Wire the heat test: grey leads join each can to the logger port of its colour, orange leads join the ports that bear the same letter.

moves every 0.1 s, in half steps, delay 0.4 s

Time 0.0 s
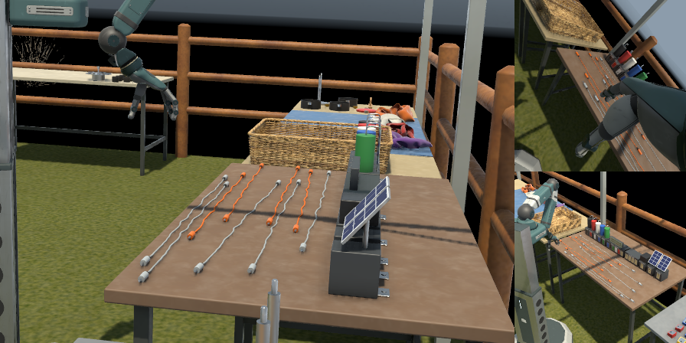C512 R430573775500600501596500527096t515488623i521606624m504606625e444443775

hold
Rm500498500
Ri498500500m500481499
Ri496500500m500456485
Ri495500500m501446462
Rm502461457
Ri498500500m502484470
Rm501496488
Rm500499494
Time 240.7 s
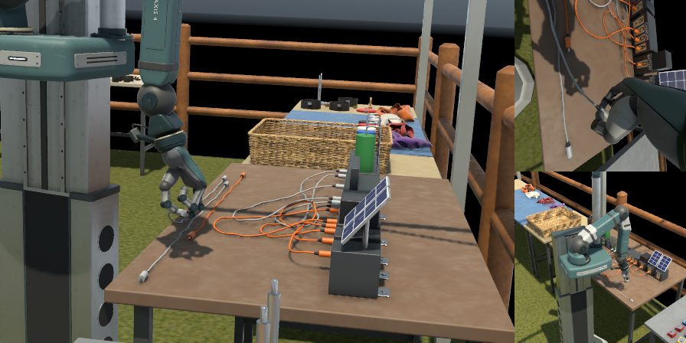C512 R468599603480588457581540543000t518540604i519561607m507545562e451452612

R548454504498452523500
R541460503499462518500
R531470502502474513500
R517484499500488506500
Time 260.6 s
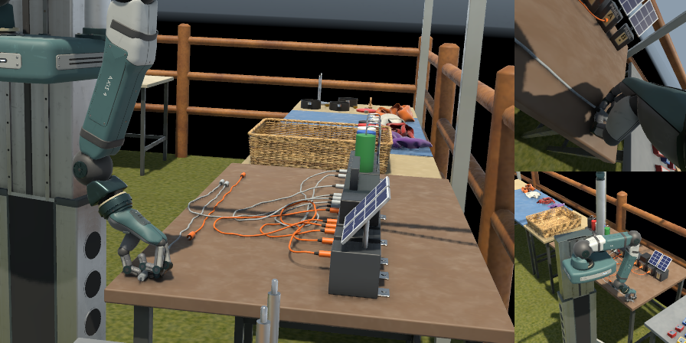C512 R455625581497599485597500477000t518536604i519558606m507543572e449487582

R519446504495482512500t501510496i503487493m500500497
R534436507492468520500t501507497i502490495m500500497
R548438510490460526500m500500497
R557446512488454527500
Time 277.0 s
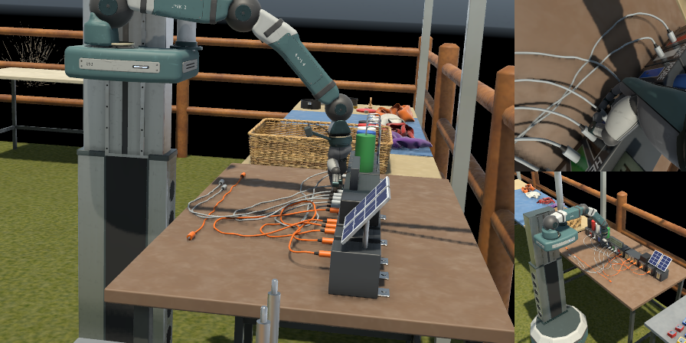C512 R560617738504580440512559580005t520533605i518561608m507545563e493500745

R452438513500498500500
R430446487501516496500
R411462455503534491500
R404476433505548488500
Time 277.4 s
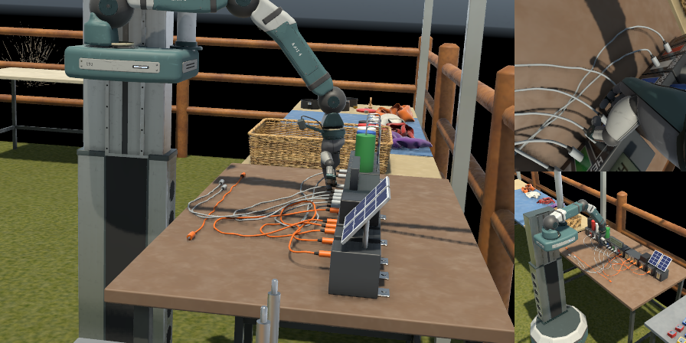C512 R555611740505580440510559580011t518529607i517566608m507543571e492490746

R405484426505554486500
R410488427507556484500
R417490431507556484500
R424490432507556484500
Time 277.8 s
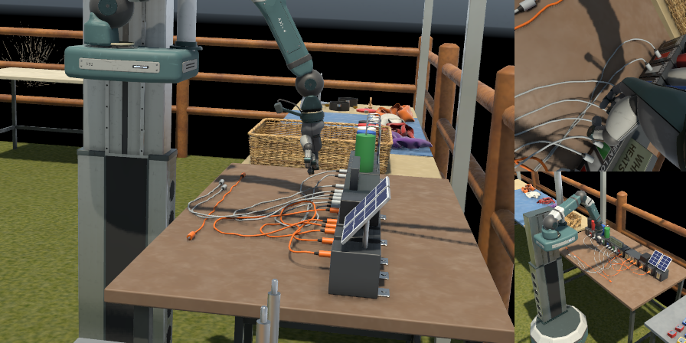C512 R539601735500581441526557578010t518529607i517565608m507543574e488470744

R425490433507556484500
R428492436508556483500
R428492436508556483500
R428492436508556483500
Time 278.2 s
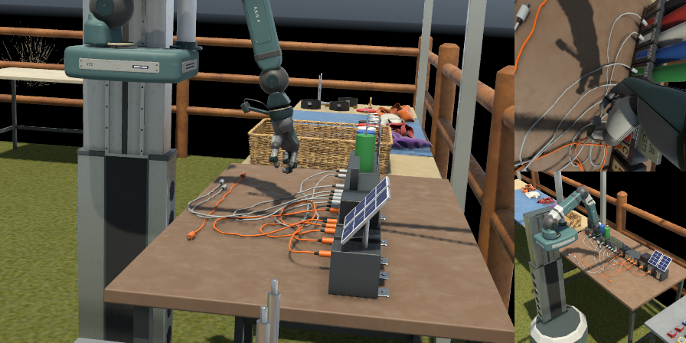C512 R520599720486585449563547561010t518529607i517565608m507543574e481458733

R430492437508556483500
R433490437506554481500
R431492436506554481500
R437492430506556481500
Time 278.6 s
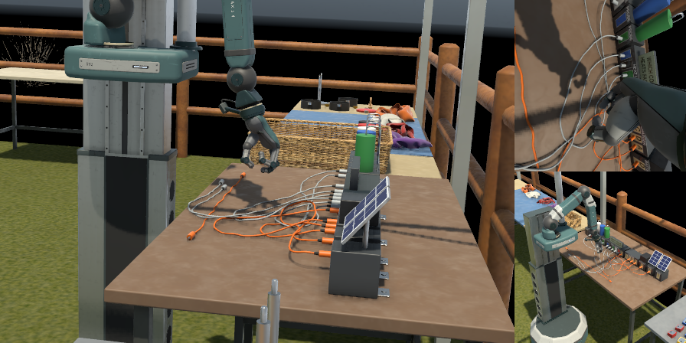C512 R504597707478590462589534530010t518529607i517565608m507543574e476453722

R446492423505556480500
R446492417504554481500
R439492419504554481500
R416492435502554483500
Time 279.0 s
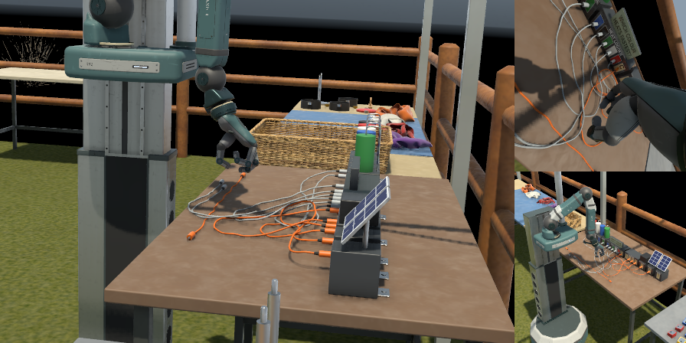C512 R490595695478595477598520491010t518529607i517565608m507543574e469451710

R401492457501550484500
R415494470500540489500
R441496478498526493500
R471498487500512497500
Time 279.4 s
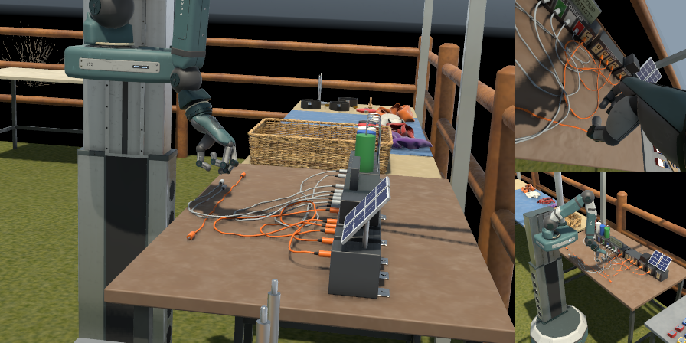C512 R478593678486598488587507452010t518529607i517565608m507543574e460451697

R490500493500504500500
hold
R497500500
hold
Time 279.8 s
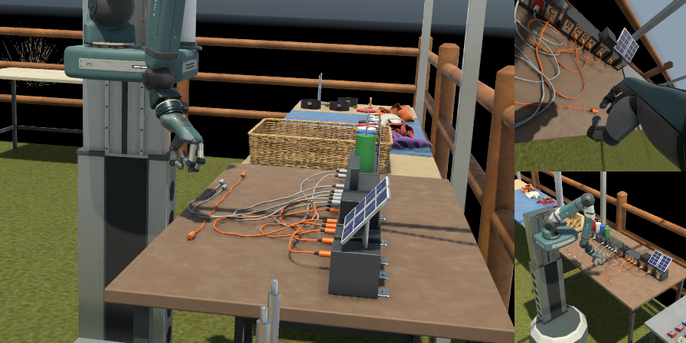C512 R463592673491599492572501431010t518529607i517565608m507543574e451452687

B494500507
B483500518
B470499531
R502498507 B459498543
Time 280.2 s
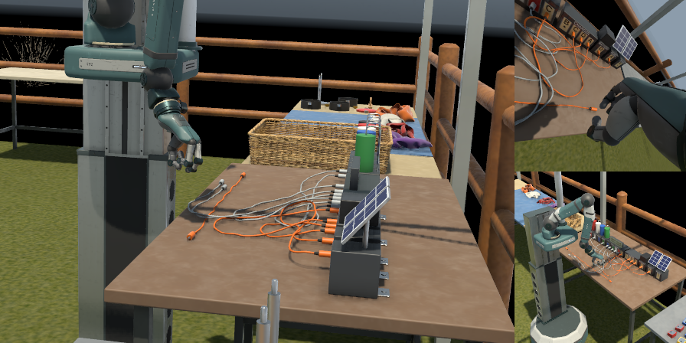C512 R463592672491599492572501430010t518529607i517565608m507543574e450452686

R502498504 B450498552
B443497558
B439496564
B436496567
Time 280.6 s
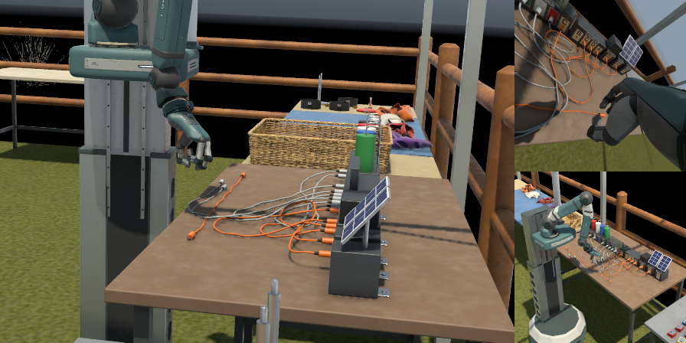C512 R469592685492599492576501436010t518529607i517565608m507543574e454452695

B437496564
B439496563
B444497558
R500500500 B451497549
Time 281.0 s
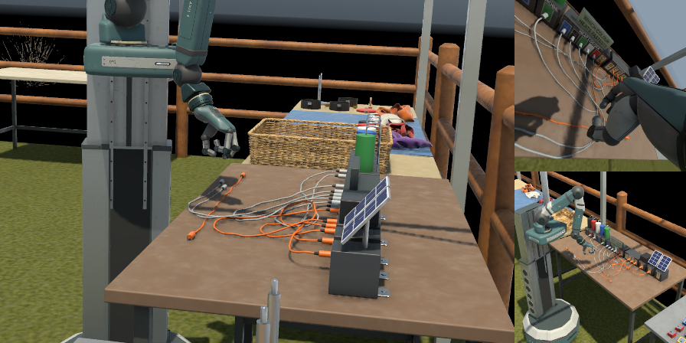C512 R482592723493599490587501451010t518529607i517565608m507543574e465451728

B460498541
B471499529
B482499516
R500502494
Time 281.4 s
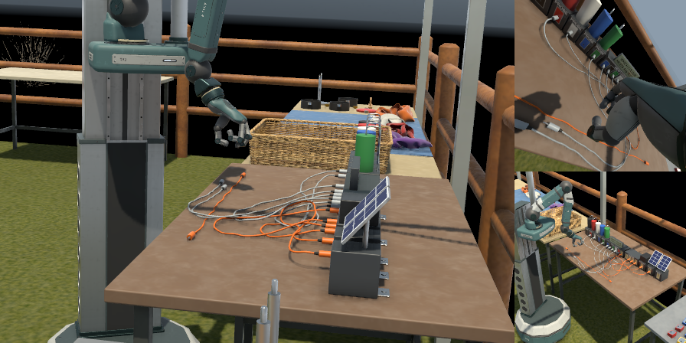C512 R488592763495599489595501468010t518529607i517565608m507543574e470451766

hold
R501500499
hold
hold
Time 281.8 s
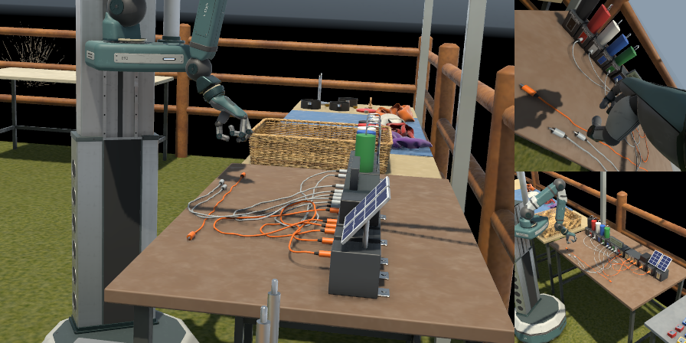C512 R488592781496599488597501475010t518529607i517565608m507543574e470452786

hold
hold
hold
hold
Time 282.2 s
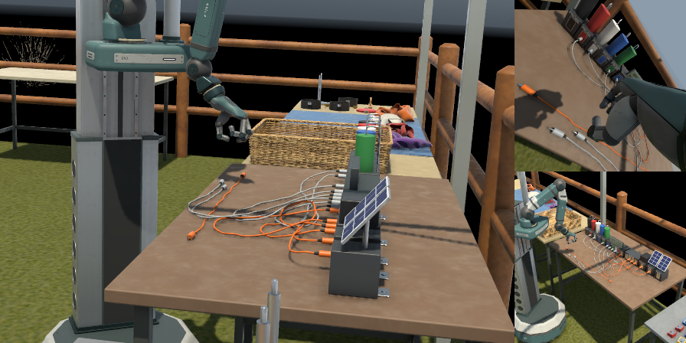C512 R488592780496599489597501475010t518529607i517565608m507543574e470451786

R500502500
R500514500e500514500
R500528500e500528500
R500538500e500538500
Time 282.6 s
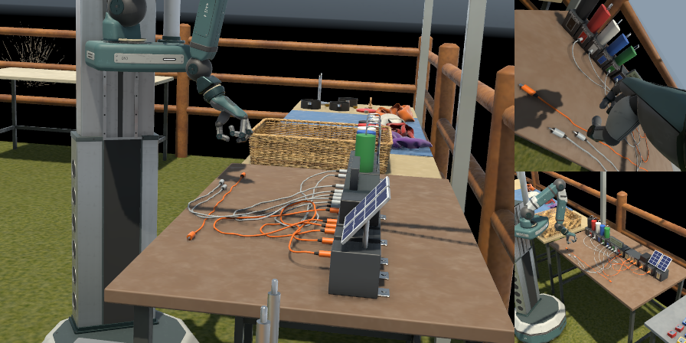C512 R488592780496599489597501475010t518529607i517565608m507543574e470451786

R500538500e500538500
R500530500e496530502
R500514500
hold
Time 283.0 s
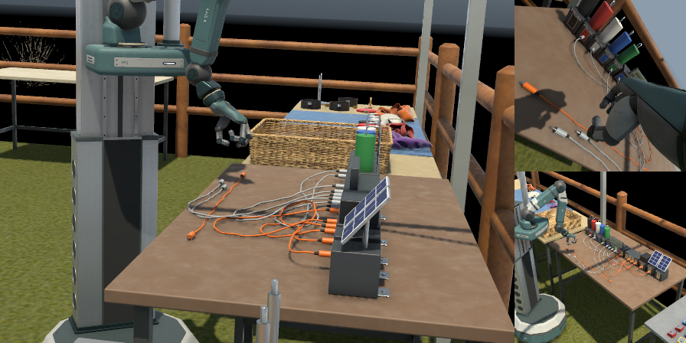C512 R488597780496599489597501475010t518529607i517565608m507543574e470455786

hold
hold
hold
R491516497
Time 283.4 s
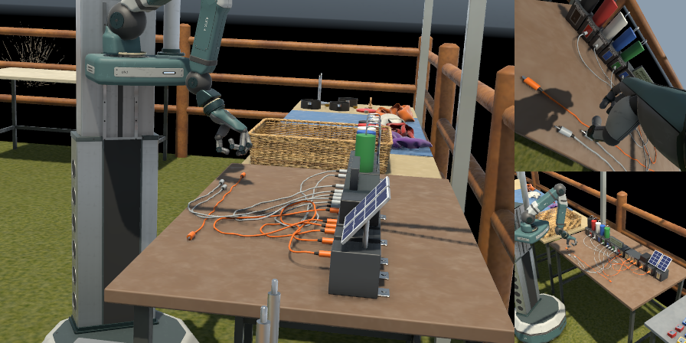C512 R488602780496599489597501475010t518529607i517565608m507543574e470461786

R484532496500502500500
R479546494500504500500
R474554492499504499500
R473554494499504499500
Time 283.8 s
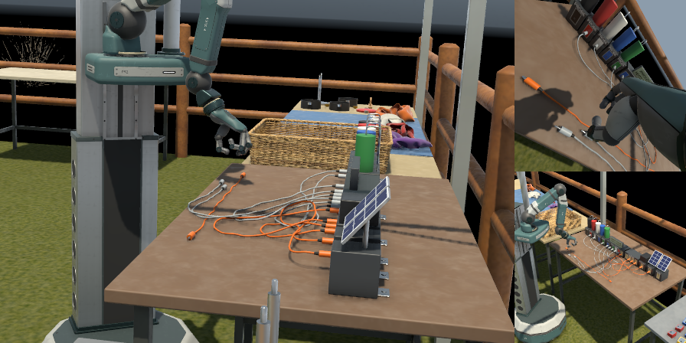C512 R488602780496599489597501475010t518529607i517565608m507543574e470461786

R476548494
R483534495499502501500
R490520496500502500500
R494510497
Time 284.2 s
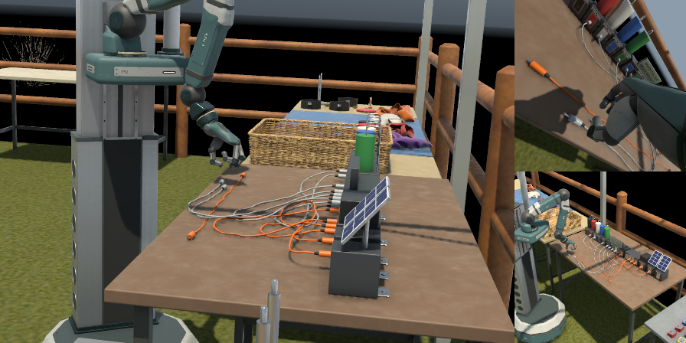C512 R483613779496599488596500472010t518529607i517565608m507543574e474472781

R496506499
R499502499500500500500
R499500499
hold
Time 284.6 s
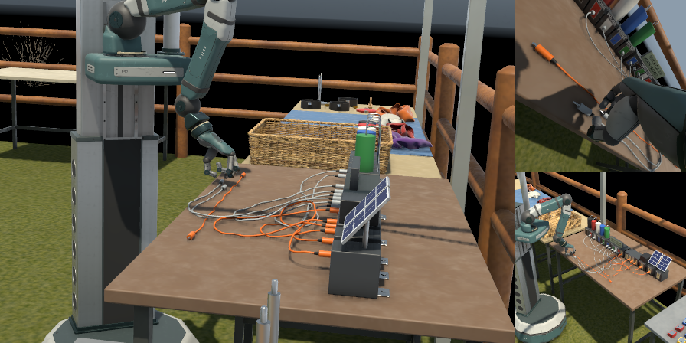C512 R480619778496599488596500471010t518529607i517565608m507543574e477482777

hold
R503508506501500499500
R505514510504502498500
R503516511503500500500
R502518510
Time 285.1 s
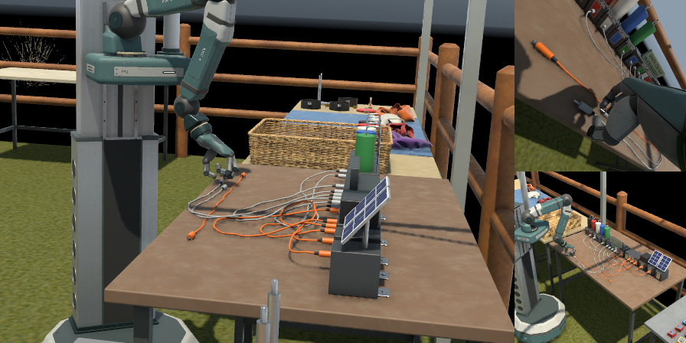C512 R479620778496599487596500470010t518529607i517565608m507543574e477483777

R503516508500498500500
R503514506
hold
hold
